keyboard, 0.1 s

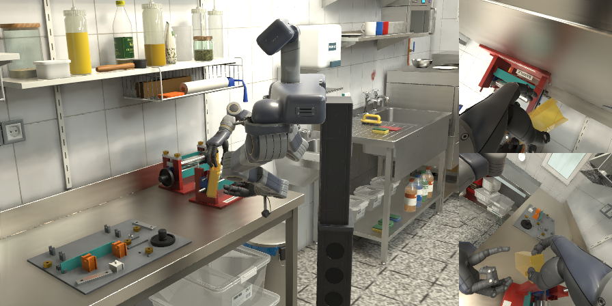R -58 561 1933, 0 99 -14, -69 -10 -71, 34, tips 17 34 121, 24 78 125, 12 90 125, -10 43 56, -22 42 51. L -31 658 1888, -98 -17 8, 1 -48 -88, 78, tips 15 0 124, 23 -93 125, 6 -93 125, -10 -40 66, -21 -39 60. Base. Camera 768, -1 26 97, 100 3 0

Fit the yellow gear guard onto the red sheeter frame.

R> x15 L> w1
